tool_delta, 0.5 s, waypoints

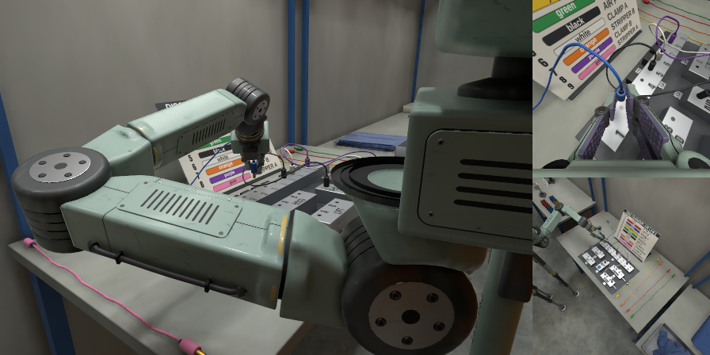R -38 235 840, 1 71 71, 100 -1 0, 15. Base. Camera 362, -1 31 95, 100 2 0

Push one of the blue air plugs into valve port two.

R495501502499502501485 B500500500
